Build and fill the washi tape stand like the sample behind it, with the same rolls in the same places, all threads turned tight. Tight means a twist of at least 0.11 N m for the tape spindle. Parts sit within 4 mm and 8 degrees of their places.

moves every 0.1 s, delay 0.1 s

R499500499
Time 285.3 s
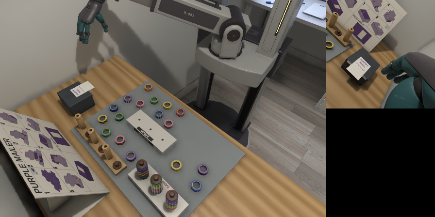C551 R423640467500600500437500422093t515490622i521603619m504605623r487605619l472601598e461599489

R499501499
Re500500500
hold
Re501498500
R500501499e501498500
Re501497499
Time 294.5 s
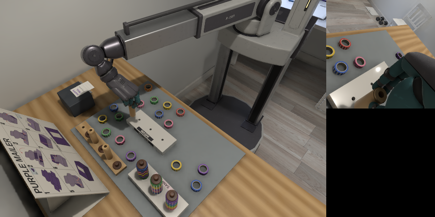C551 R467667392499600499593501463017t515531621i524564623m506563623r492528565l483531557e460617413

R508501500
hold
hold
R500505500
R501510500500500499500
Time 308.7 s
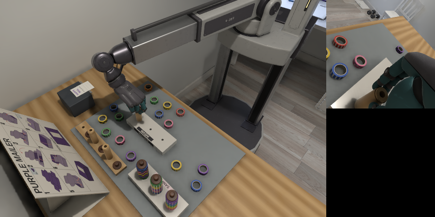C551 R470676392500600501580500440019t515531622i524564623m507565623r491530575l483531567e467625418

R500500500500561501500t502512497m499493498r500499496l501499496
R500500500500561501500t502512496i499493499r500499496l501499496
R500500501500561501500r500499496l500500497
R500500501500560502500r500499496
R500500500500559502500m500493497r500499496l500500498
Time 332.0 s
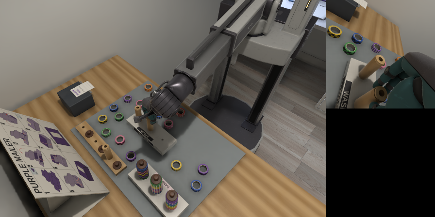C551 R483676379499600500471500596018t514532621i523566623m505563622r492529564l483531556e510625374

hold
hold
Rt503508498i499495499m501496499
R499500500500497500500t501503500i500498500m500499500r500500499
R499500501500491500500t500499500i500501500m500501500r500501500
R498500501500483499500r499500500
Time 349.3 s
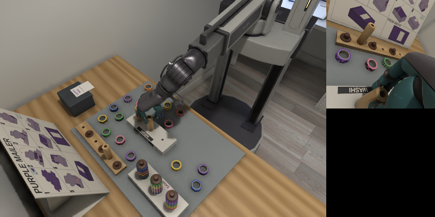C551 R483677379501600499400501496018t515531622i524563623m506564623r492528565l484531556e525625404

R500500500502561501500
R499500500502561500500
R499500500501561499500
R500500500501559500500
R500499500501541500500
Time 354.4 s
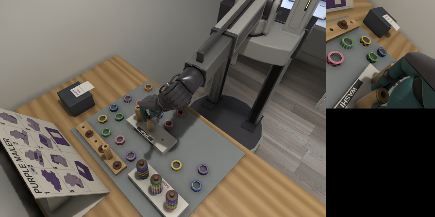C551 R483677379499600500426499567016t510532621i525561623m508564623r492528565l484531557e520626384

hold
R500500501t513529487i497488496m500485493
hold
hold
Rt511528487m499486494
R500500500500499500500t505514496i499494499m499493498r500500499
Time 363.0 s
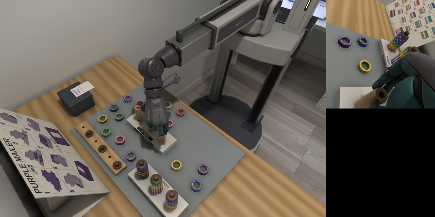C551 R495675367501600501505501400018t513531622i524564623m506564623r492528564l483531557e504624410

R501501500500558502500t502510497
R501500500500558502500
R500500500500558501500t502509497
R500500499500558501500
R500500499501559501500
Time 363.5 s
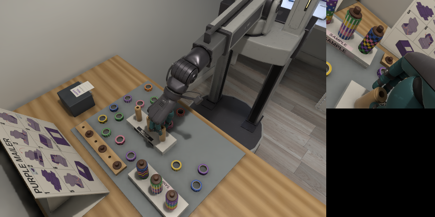C551 R495675367502600500416502445018t514531621i524565623m506564623r492528564l483531557e528624407

R499500499501559502500
R499500499502559502500
R499500499502559501500
R499500499501559500500
R499500499501559500500
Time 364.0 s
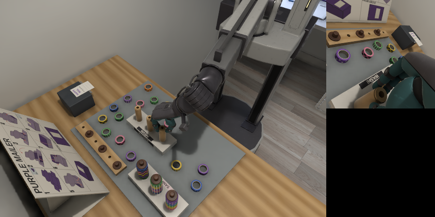C551 R495676367500600499411501545018t514531621i524565623m506564623r492528564l483531557e534625383

R499500500502558500500
R499500500502554499500
R499500500502535499500
R499500500501514499500
Rt503510497
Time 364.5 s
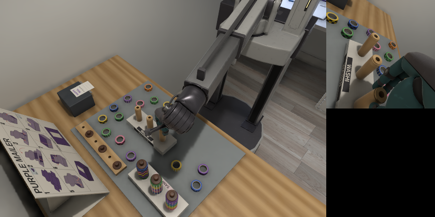C551 R495676367500600500473500596018t514531621i524564623m506563623r492528564l483531557e519625363

Rt503506498i500497499m500496498
Rt502504499i500498500m500497499
R499500500500499500500t500502500i500499500m500499500r500500499
R499500500500497500500t499500500i499500500m500501500r500501500
R499500500500491500500t499500500i499500500r499500500
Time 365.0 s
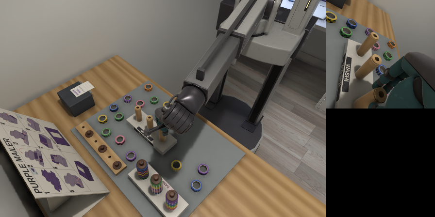C551 R495676367500600500473500596020t515530622i524565623m506564623r492528564l483531557e518625362

R499500501500483500500t499499500i500501500m500501500r499500500
R499500501500467500500i500502500m500501500r500500499
R499500501500451500500t500498500i500503500m500502500
R500500501500442500500i500501500r500500499
R500500501500440500500t500498499
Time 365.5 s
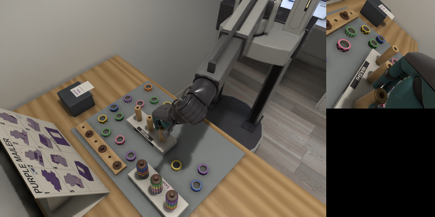C551 R495676367501600500426500567024t514528622i524568624m506566623r492529565l483531557e528625370

R500500500499439500500t500500499m500502500r500500503l500500502
R499499500499440500500t501500500i500501500r500501505l500499506
R499499501499440500500r500501505l500500507
R499500501498440500500l500501509
R499500501498441499500r500501503l500502507
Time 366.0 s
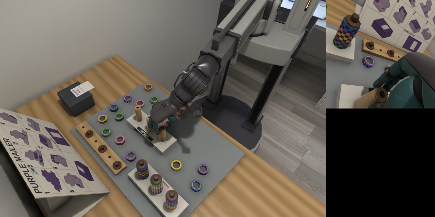C551 R495676367501600502406501466026t515527622i524568623m506568623r492529570l482530562e534624397

R498499501498442499500r500501503
R498499500498442499500r499501503l500501504
R498500500498441499500r499501503l500501504
R498500499499440499500r499501503l500501502
R498499499499439499500r500500502l501501502
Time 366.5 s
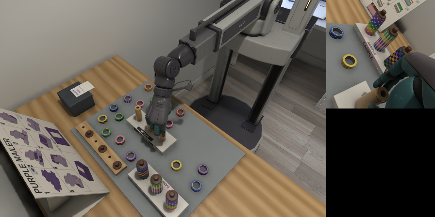C551 R495676367500600501483501401027t515527622i524568623m506568623r491531576l481532569e516625412

R498499499499439498500l501500501
R498499499499440498500
R499499499500440498500
R499499499500439498500
R499500499501439498500
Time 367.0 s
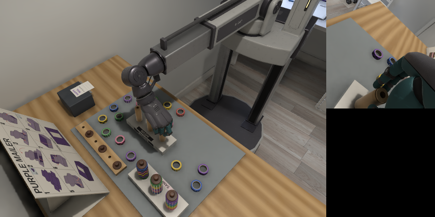C551 R495676367499600500579501438027t515527622i524568623m506568623r491531578l482532570e491625401

R499500499501442498500
R499499499501462498500
R500498499501484499500
hold
hold
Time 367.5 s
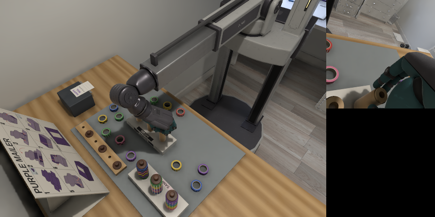C551 R495676367500600500600500501027t515527622i524568623m506568623r491531578l482532570e484625381

R499500500500502499500t500501500i500495499m501498499
R499500500500504500500t500504500i500492499m501495500
R499500501500505500500t500504500m500495500
R499500501500504500500t500504500i500501500m500496500
R499500501500505500500t500502500i500499500m500499500
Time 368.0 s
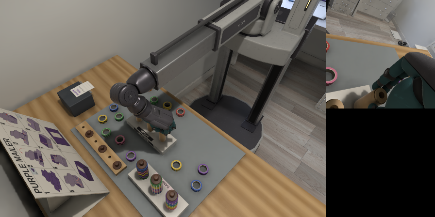C551 R495675367500600500600500496021t515529622i524564623m506565623r491531578l482532570e484625382

R499500501500510500500t501506498i499496499m500497499r500500498l501500499
R500501501500528500500t502508497i499494499m500496498r500499496l502499496
R500501501500548500500
R500500501500559500500t502509498i499494499m499494498r500499496l502499496
R499500501500560500500t502511497r500499496l501499496
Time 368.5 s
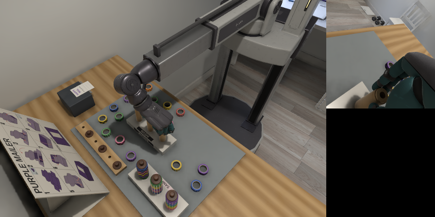C551 R495676367500600501586500449019t514530621i524563623m507565623r492531575l483531567e486625392

R500500500500560501500t502511497i499493499m499493498r500499496l501499496
R500500500500561501500t502512496m500492497r500499496l501500496
R499500501500561501500r500499496l501500497
R499500501500560501500r500499496l501500497
R500500501500560502500t502511497r500499496l500500497
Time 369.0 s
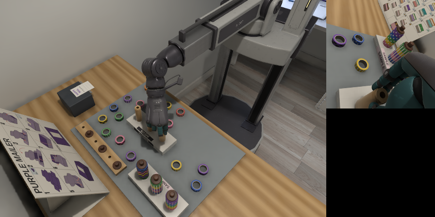C551 R495676367502600501495502400018t515531621i524563623m506564623r492529570l483530561e507625411

R500500501500558502500r500499496
R500500501500558502500
R500500500500558502500i498492498r500500497l500501499
R500500500501559502500
R499500501501560501500
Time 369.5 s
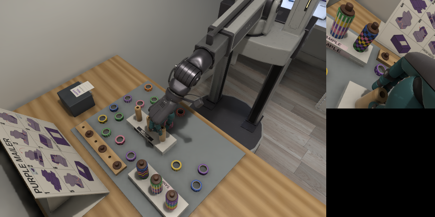C551 R495676367502600500411501455018t515531622i524563623m506565623r492528566l483531557e530625405

R499500501501561501500r500501497
R499499500502561501500
R499499500502561501500
R499500500501560501500
R499500501501560500500
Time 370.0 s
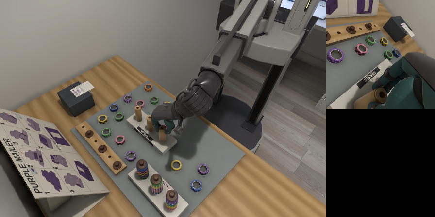C551 R495676367500600499419501558018t516531622i524563623m506564623r492529564l483531556e532625379

R499500501501559500500
R500499500501540500500
R500499500501518499500
hold
Rt500512496i499493499m500494498
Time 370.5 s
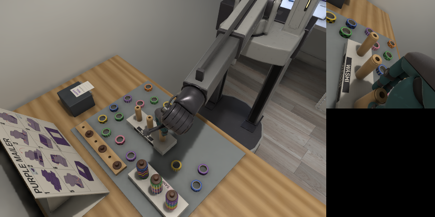C551 R495676367500600500475500597018t516530622i524563623m506564623r492529564l483531556e518625362

Rt499510497i499494499m500495498
R500500501500498500500t500504499i500497499m500498499r500500499
R500500501500496500500t500499500i499500500m500500499r500499500
R500499501500491500500i500501500m500501500r499500500
R500500500500485500500t500499500r500500499
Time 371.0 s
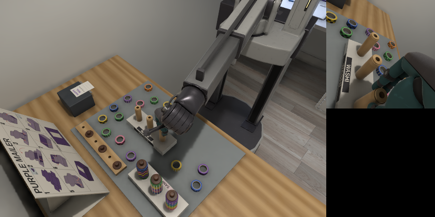C551 R495676367500600500472500596020t516529622i524564623m506565622r492529564l483531557e518625362

R500500500500469500500i500501500m500501500r500501500
R499500500499452500500t500498500i500502500m500503500
R500500501499442500500i500503499
R500500501500439500500i500502499r500500499
R500499501500439500500t499499500r500500504l500501504
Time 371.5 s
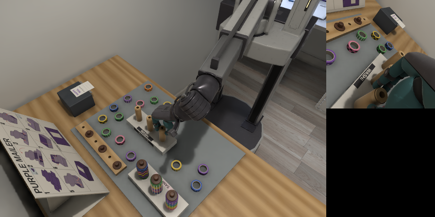C551 R495676367501600500415501553025t516527622i524567623m506568623r492529565l483531557e530625374

R500499501499440500500r500499506l500500508
R500500501499440500500t499500500i500501500r499501510l500499508
R499500501499440500500l500500507
R498499501498440500500r499502505l500501506
R498499501498442500500
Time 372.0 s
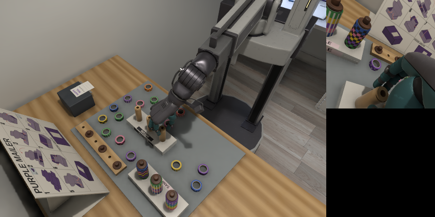C551 R496676367501600502413502451027t515527622i524568623m506568623r492530575l482531566e533625401

R498499501498441500500
R498500500498440499500
R498499500498440499500
R498499499498440499500
R498499499499439499500
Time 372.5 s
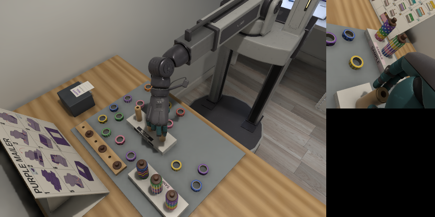C551 R495676367500600501500501400027t515527622i524568623m506568623r491531577l482532569e512625412

R498500500499439499500r500500501l500501501
R498500500500439498500l500501502
R498500499500440498500
R498499499500440499500
R499499499500440499500
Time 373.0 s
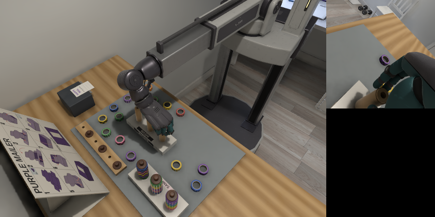C551 R495676367500600500588500453027t515527622i524568623m506568623r491531578l482532570e488625397

R499499499501456499500
R499500499501480499500
hold
hold
R499500500500502500500t500501500i500501500
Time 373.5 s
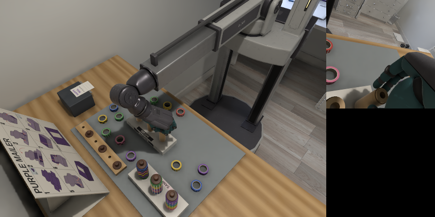C551 R495676367500600500600500501027t515527622i524568623m506568623r491531578l482532570e484625381

R499500500500503500500t500505500i500497500m500496500
R499500500500504500500t500506500i500496500m500495500
R499500501500504500500t500505500m500495500
R500500501500505500500t500500499i500496500m500500499
R500500500500510500500i500496500m500500499
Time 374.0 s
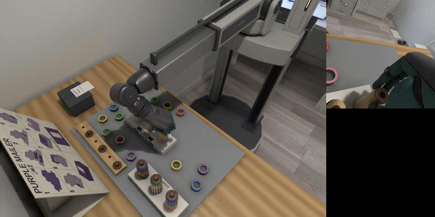C551 R495676367500600500600500495020t515530623i524565623m506565623r491531578l482532570e484625382

R499500500500528500500t501504499i499500500m500498500
R499500501500548500500t501510498i499499499m500495499r500500498l501500499
R500500501500558500500t501512497i499497499m500493498r500499496l501499496
R500500501500561500500t501511497i499494499l502499496
R500499501499561501500t502511496m499492497r500499496l502499496
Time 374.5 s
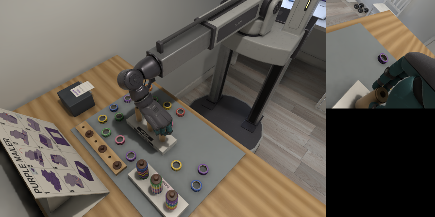C551 R495676367501600501573500432019t514531622i524565623m507565623r491531576l482532567e488625397

R500499501499561501500t502512496i499494498m499492497r500499496l501500496
R500500500500560501500i499494498r500499496l501499496
R500500500500561501500r500499496l501499496
R500499500500560502500r500499496l501500496
R500499500500559502500
